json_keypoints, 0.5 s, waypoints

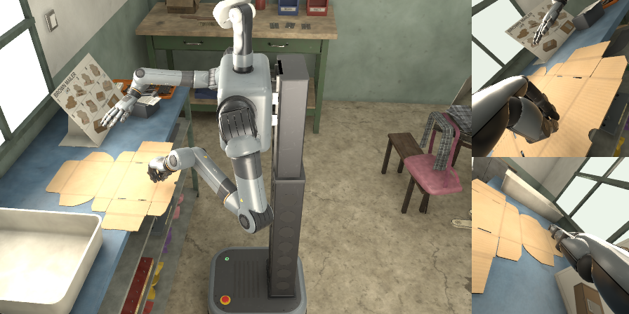R 589 -329 919, 18 27 -95, 53 78 32, 26, tips 60 102 75, 33 138 102, 6 151 103, -21 140 102. L 377 -5 888, 17 -13 -98, -79 57 -22, 0, tips 16 -40 122, 24 -51 125, 6 -50 124, -13 -52 121. Base. Camera 38 1290 1981, 3 -79 -61, -100 -2 -2
{"right": {"points": [567.6, -361.3, 1033.0, 576.3, -347.1, 911.9, 601.1, -310.8, 926.9], "thumb": [59.9, 101.9, 74.8], "index": [32.8, 138.4, 101.9], "middle": [5.6, 151.3, 103.1], "ring": [-21.4, 139.6, 101.8]}, "left": {"points": [356.1, 11.0, 1005.0, 368.8, 1.0, 885.6, 384.6, -10.4, 889.9], "thumb": [16.3, -39.8, 122.5], "index": [23.8, -51.2, 124.5], "middle": [5.6, -50.1, 124.2], "ring": [-13.0, -51.6, 121.2]}, "base": [0.0, 0.0, 0.000]}

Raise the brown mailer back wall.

{"right": {"points": [566.8, -359.9, 963.3, 576.1, -346.3, 842.1, 600.7, -309.4, 857.2], "thumb": [58.2, 103.3, 73.6], "index": [33.2, 141.7, 97.5], "middle": [5.6, 153.2, 101.4], "ring": [-21.5, 143.9, 96.8]}, "left": {"points": [358.0, 10.4, 974.9, 370.7, 0.5, 855.6, 386.6, -10.9, 859.9], "thumb": [16.9, -42.2, 122.2], "index": [23.8, -49.6, 124.4], "middle": [5.6, -49.8, 124.1], "ring": [-13.5, -51.8, 121.2]}}
